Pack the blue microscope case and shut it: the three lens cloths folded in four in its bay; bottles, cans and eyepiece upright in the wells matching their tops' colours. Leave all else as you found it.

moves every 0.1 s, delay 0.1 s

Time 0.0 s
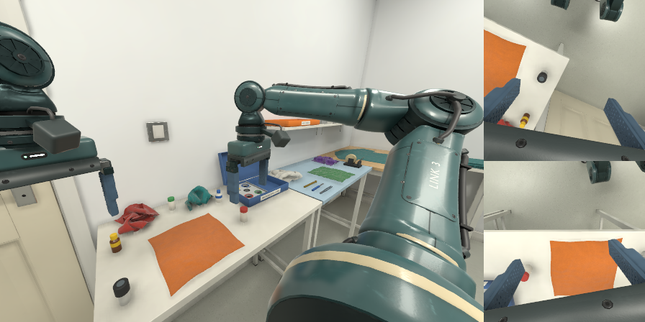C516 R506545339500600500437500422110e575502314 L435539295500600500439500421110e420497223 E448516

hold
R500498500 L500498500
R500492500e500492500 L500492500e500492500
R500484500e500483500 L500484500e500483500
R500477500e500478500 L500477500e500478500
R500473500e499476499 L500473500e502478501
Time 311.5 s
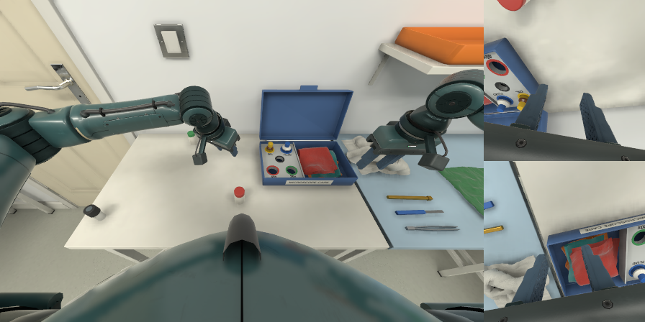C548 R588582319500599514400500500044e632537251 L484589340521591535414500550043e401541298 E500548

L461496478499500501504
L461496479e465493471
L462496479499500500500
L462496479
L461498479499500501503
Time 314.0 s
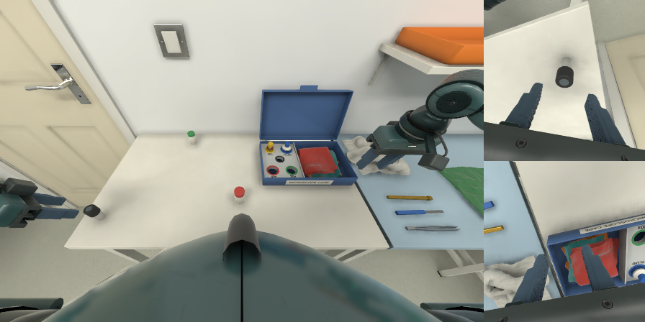C548 R588582319500599514400500500044e632537251 L387595295520592534414500551056e371529203 E500548

hold
hold
L501503501
L502506502500500500497
L503510503e498505505
L504513504e497503507
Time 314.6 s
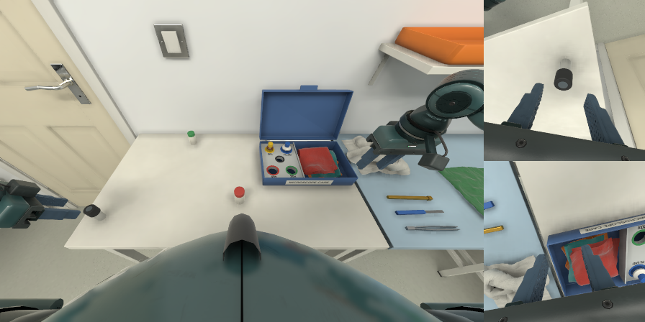C548 R588582319500599514400500500044e632537251 L388597295520592534414500551053e370529204 E500548

L504514505e496501508
Re500499500 L504514504500500500497e497501509
L504514505
L504514505500500500497
R500499500 L503512504
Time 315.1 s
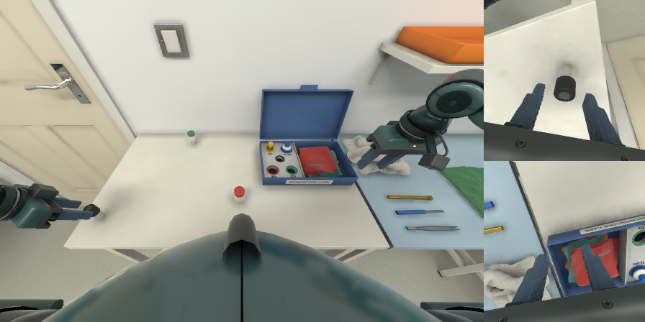C548 R588581319500599514400500500044e632537251 L390605298520592534414500551047e368530209 E500548

L503511503
L502508503
L501506502
L500503501
hold
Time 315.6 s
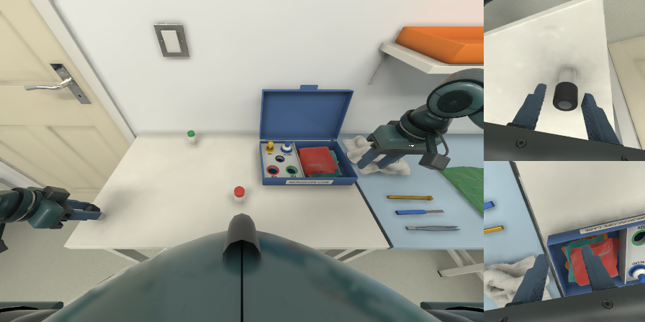C548 R588582319500599514400500500044e632537251 L391609299520592534414500550047e367530212 E500548

hold
L500500500500500500497
hold
L500500500500500500497
hold
L500500500500500500497
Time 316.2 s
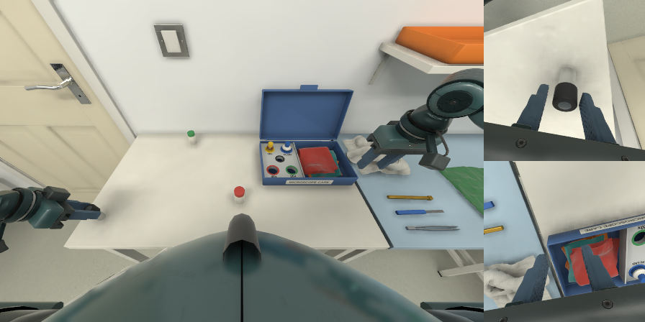C548 R588582319500599514400500500044e632537251 L391609299520592534414500550041e367530212 E500548

hold
L500500500500500500497
hold
L500500500500500500497
hold
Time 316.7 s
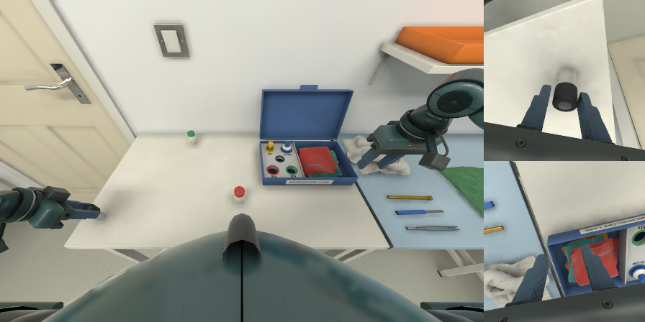C548 R588582319500599514400500500044e632537251 L391609299520592534414500550032e367530212 E500548

L500500500500500500497
hold
L500500500500500500497
hold
hold
L500500500500500500497
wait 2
L502491501
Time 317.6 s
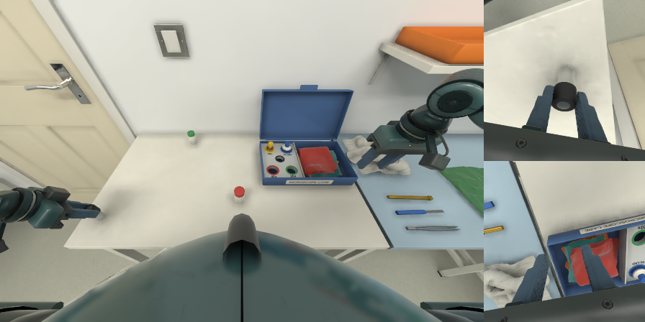C548 R588582319500599514400500500044e632537251 L391609299520592534414500550028e367530212 E500548

L504481501
L508473503
L513470505
L523476509
L532486512
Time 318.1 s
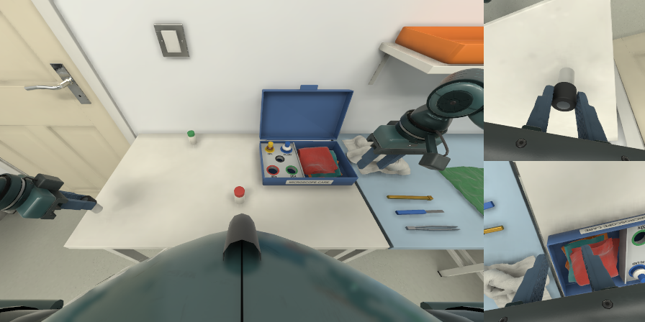C548 R588582319500599514400500500044e632537251 L397596302520592534414500550028e367530212 E500548

L538492514
L539494514
L539495514
L540495515
L540494515
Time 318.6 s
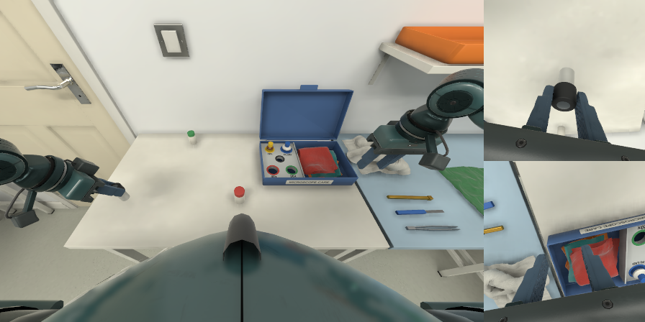C548 R588582319500599514400500500044e632537251 L420593310519592534414500550028e365533230 E500548

L540494514
L540494514
L539495515500500499500e507503548
L539495515
L539495515
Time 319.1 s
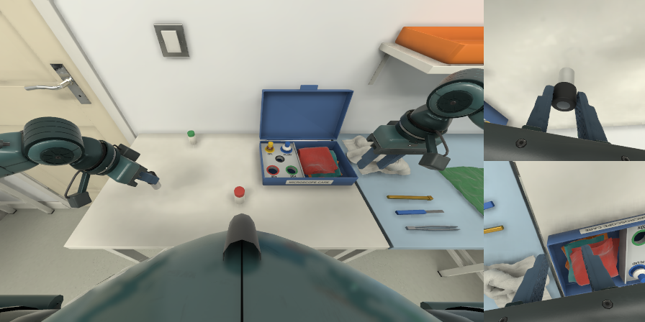C548 R588582319500599514400500500044e632537251 L439590317520592534414500550028e368536255 E500548

L540496515
L540497515
L539497514
L539498514
L540498515
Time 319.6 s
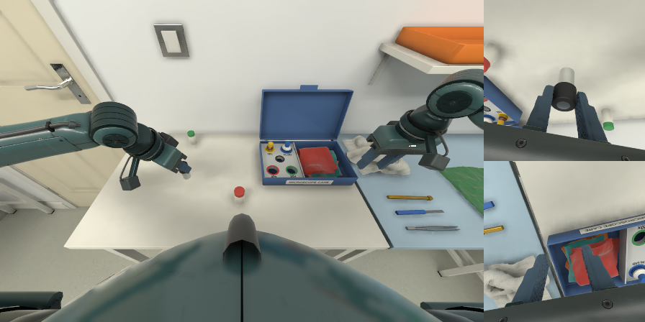C548 R588582319500599514400500501044e632537251 L463589326520592534414500550028e380538279 E500548

L540499515
L540499515e535498534
L539500515
L540500515
L540501514
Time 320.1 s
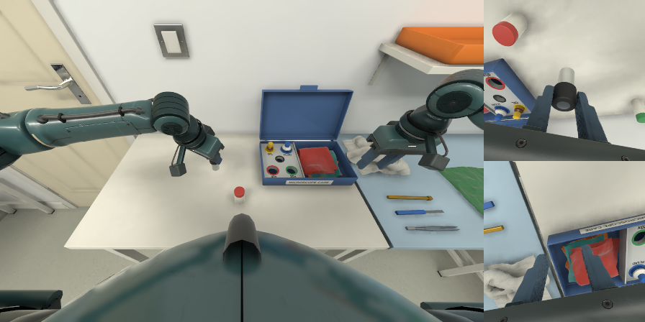C548 R588582319500599514400500500044e632537251 L482589334520592534414500550028e399539297 E500548

L540500514
L539500515
L539501515
L540501515e539499514
L540500515e540497512
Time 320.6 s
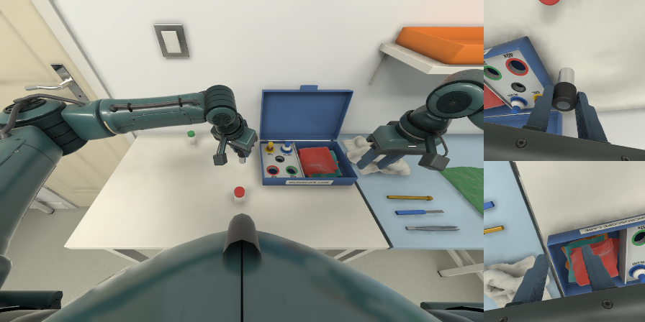C548 R588582319500599514400500500044e632537251 L504590342520592534414500550028e420540307 E500548

L540500515e541497510
L540501514
L539501514
L538504514
L536510514
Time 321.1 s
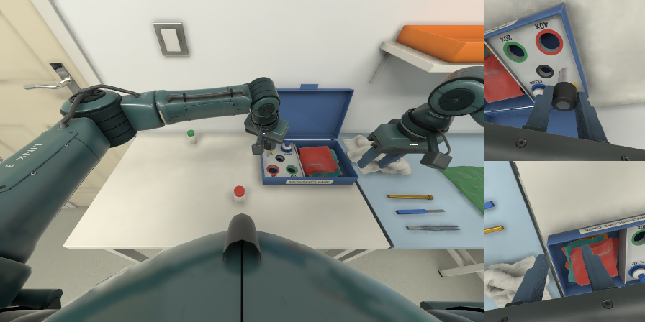C548 R588581319500599514400500500044e632537251 L525589350519592534414500550028e442539310 E500548

L530515512
L523518509
L513518505
L504515502
L500509501
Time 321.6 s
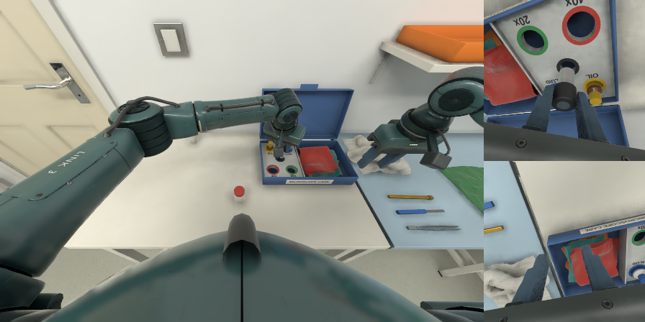C548 R588581319500599514400500500044e632537251 L535598354520592534414500550028e454544309 E500548

hold
hold
hold
L500501500
L500503500
L500505500
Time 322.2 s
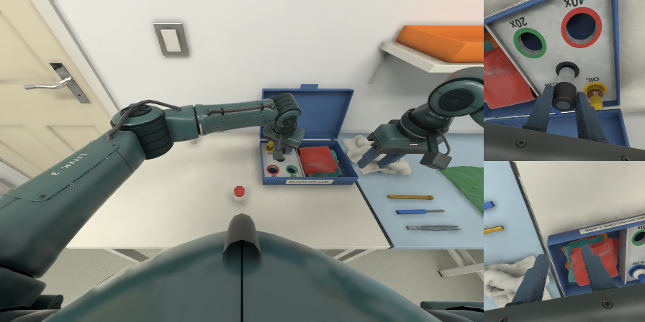C548 R588581319500599514400500500044e632537251 L535600354520592534414500550028e454545309 E500548

L500505500
L500504500
hold
L500501500
hold
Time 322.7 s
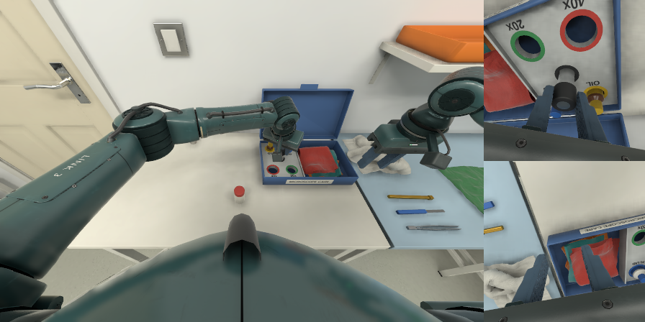C548 R588581319500599514400500500044e632537251 L535601354520592534414500550028e454546309 E500548

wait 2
L500501500
L500502500
L500504500
L500505500e500500499
L500506500e500500499
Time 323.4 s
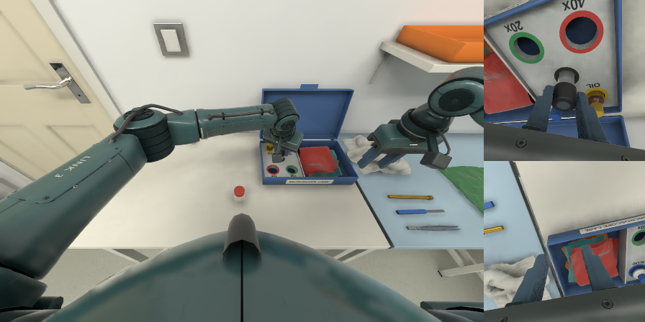C548 R588581319500599514400500500044e632537251 L535604354520592534414500550028e454547308 E500548

L500506500e502500500
L500507500
L500505500
L500505500
L500504500
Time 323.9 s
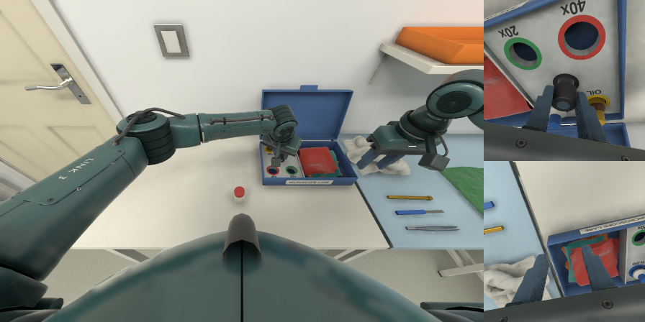C548 R588582319500599514400500500044e632537251 L535607354520592534414500550028e455548308 E500548

L500503500
L500502500
hold
L500501500
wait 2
L500500500499500500513
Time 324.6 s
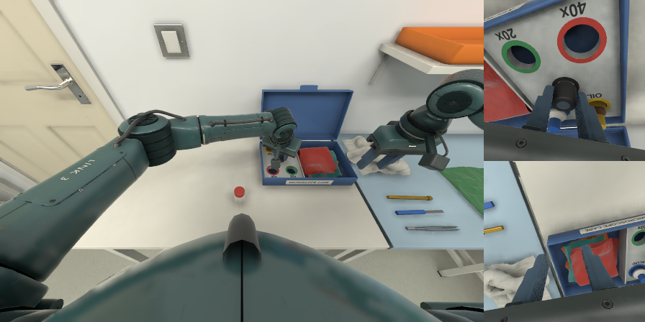C548 R588582319500599514400500500044e632537251 L535608354520592534414500550028e455549308 E500548

hold
L500500500500500500500
hold
hold
hold
L499495498
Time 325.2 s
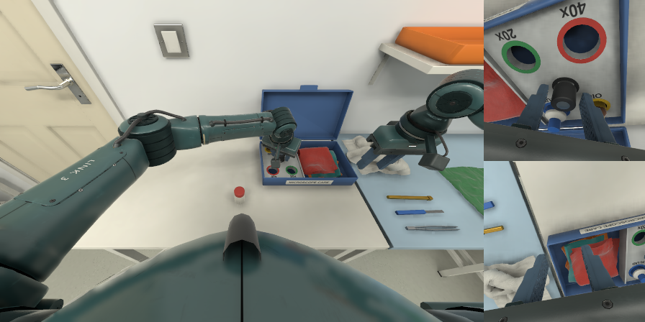C548 R588582319500599514400500500044e632537251 L535608354520592534414500550041e455549308 E500548

L497488496
L495479492500500500503
L493470489
L493473490
L497486495
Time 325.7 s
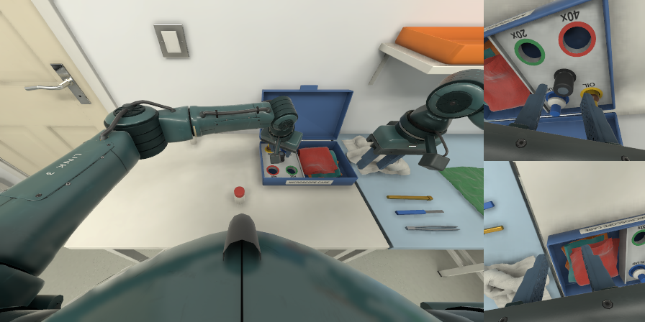C548 R588582319500599514400500500044e632537251 L532596350520592534414500550044e450543310 E500548

hold
hold
hold
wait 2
L486495502500499500500
L473490504500498500503
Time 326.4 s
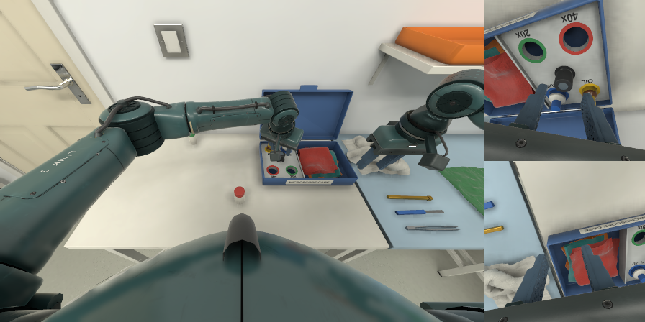C548 R587582319500599514400500500044e632537251 L530595350519592534413500550044e448543310 E500548

L464489508500497500500e467492501
L462492509500497500500e467492500
L461494510500497500500
L461495510500497500500
L461494511500496500500
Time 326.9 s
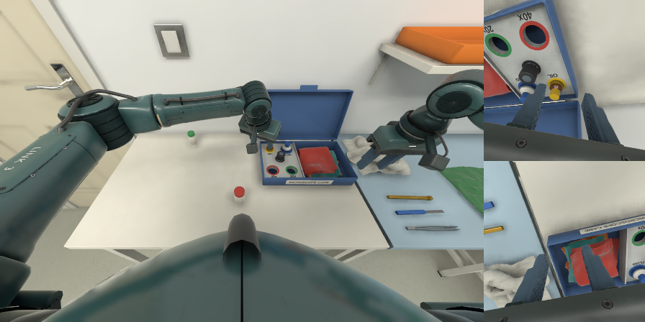C548 R588582319500599514400500500044e632537251 L512591354518592535411500546047e430540309 E500548

L461494511500496500504
L461495511500497501500
L462496511499497501500e473495492
L462498513500496500500e476497492
L463499515500496500500e478498492
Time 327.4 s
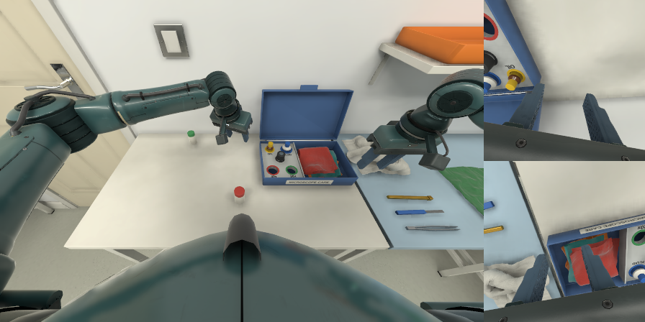C548 R588582319500599514400500500044e632537251 L491589360515592536408500540051e415539305 E500548

L463502516500496500500e480499492
L463502517500496500504
L463503518500496500500
L464504517500496500500
L464503517500496500500
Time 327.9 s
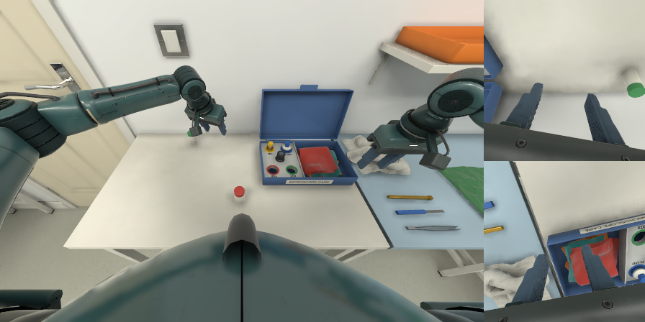C548 R588581319500599514400500500044e632537251 L471589368513592537406500533055e405539301 E500548

L463503518500496500500
L463504518500496500500
L464505517500497500503
L468507514500498501500e492501494
L472508511e494500496
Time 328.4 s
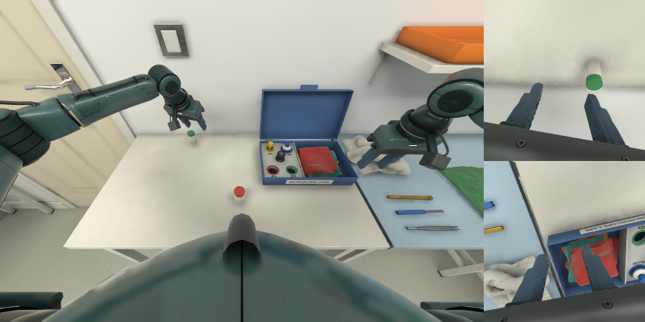C548 R588581319500599514400500500044e632537251 L452592377511592537404501527055e400540298 E500548

L479508508
L485506505
L493503502
hold
hold
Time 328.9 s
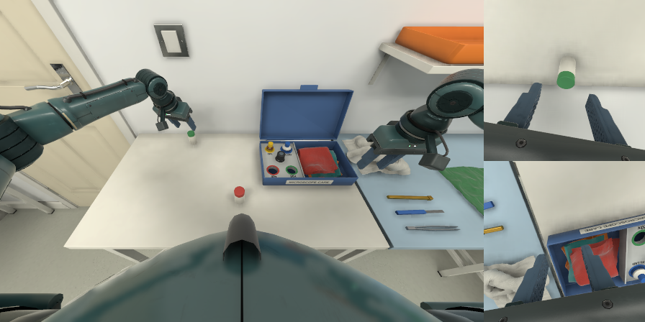C548 R588582319500599514400500500044e632537251 L444595380510592537404500526058e398541296 E500548

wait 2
L500503501
L500506503500500500497
L501511504
L501513505
L500514505
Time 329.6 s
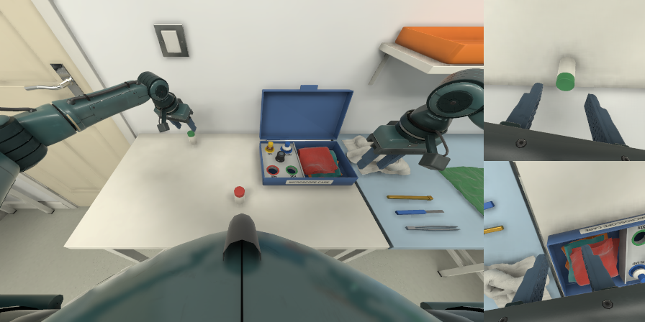C548 R588582319500599514400500500044e632537251 L444598382510592537404500527055e400543297 E500548

L501515505500500499497
L501515505
L501514505500500500497
L501512505
L502511505501500500497
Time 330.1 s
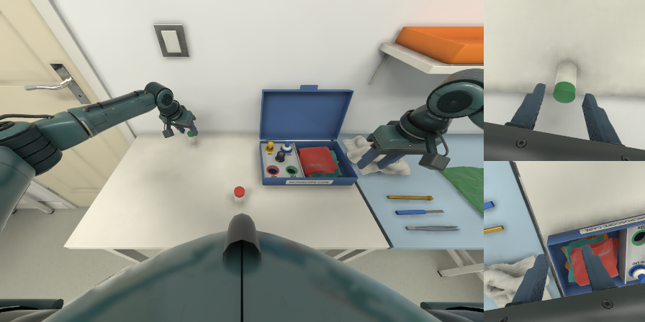C548 R588582319500599514400500500044e632537251 L444606384511592537404500527049e403547299 E500548

L501508504
L500506502
L500503501
hold
hold
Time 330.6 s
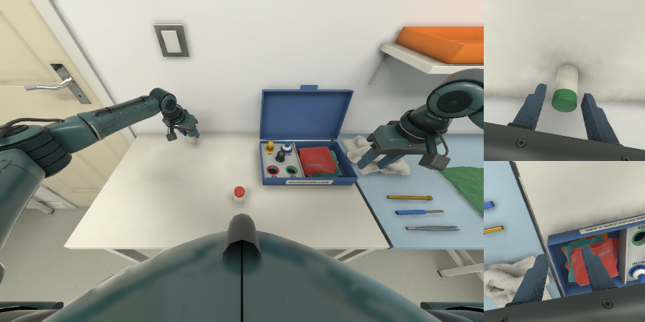C548 R588582319500599514400500500044e632537251 L445609386511592538404500527046e404549299 E500548

hold
L500500500500500500497
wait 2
L500500500500500500497
hold
L500500500500500500497
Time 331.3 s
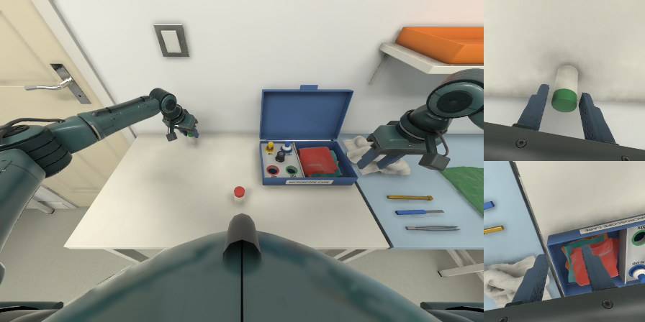C548 R588582319500599514400500500044e632537251 L445609386511592538404500527040e404549299 E500548

hold
L500500500500500500497
hold
L500500500500500500497
hold
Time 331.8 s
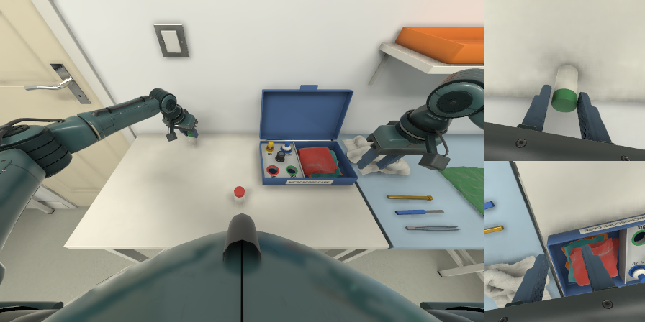C548 R588582319500599514400500500044e632537251 L445609386511592538404500527032e404549299 E500548

L500500500500500500497
hold
L500500500500500500497
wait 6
L501491498
L503481497
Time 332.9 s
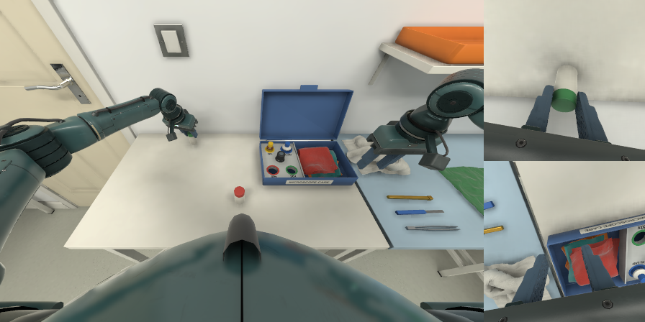C548 R588582319500599514400500500044e632537251 L445608385511592538404500527029e404548299 E500548

L507471494e495485500
L511469490e494482499
L520476485500503500500
L530487480499505500500
L535493478499505500500
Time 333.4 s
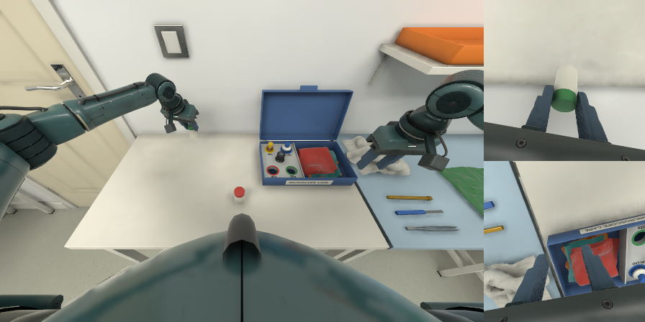C548 R588582319500599514400500500044e632537251 L452596380512592538404500529029e402542299 E500548

L536494478500505500500
L537494477500505500500
L537495477500506500500
L537495477500506500500e510496506
L536495477500505500500e512495507
